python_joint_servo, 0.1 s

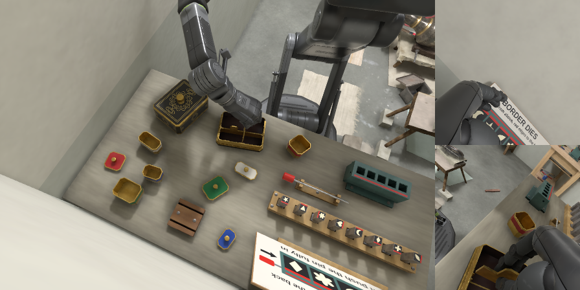R joints 5 61 -17 103 98 -73 -69, 321 -303 869, -6 7 -100, 14 99 6, 0, tips 15 39 124, 24 52 125, 6 54 125, -10 42 56, -22 42 51. L joints 9 27 12 104 92 -47 34, 502 243 1105, 27 -96 1, -96 -27 -4, 96, tips 15 12 123, 21 -106 124, 4 -106 125, -13 -107 122, -28 -104 102. Torso joints 367. Base. Camera 735 -352 1580, -40 -3 -91, -14 99 3
right.servo_j([0.081, 1.061, -0.292, 1.797, 1.713, -1.268, -1.203])
right.gripper.move(0.000)
right.move_thumb(0.015, 0.039, 0.124)
right.move_index(0.024, 0.052, 0.125)
right.move_middle(0.006, 0.054, 0.125)
right.move_ring(-0.010, 0.042, 0.056)
right.move_little(-0.022, 0.042, 0.051)
left.servo_j([0.150, 0.464, 0.207, 1.824, 1.612, -0.816, 0.594])
left.gripper.move(0.096)
left.move_thumb(0.015, 0.012, 0.123)
left.move_index(0.021, -0.106, 0.124)
left.move_middle(0.004, -0.106, 0.125)
left.move_ring(-0.013, -0.107, 0.122)
left.move_little(-0.028, -0.104, 0.102)
torso.move(0.367)
base.move(0.000, 0.000, 0.000)

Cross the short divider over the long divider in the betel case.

right.servo_j([0.093, 1.045, -0.303, 1.776, 1.714, -1.279, -1.229])
right.move_thumb(0.018, 0.050, 0.120)
right.move_index(0.022, 0.046, 0.123)
right.move_middle(0.006, 0.050, 0.123)
right.move_ring(-0.010, 0.043, 0.056)
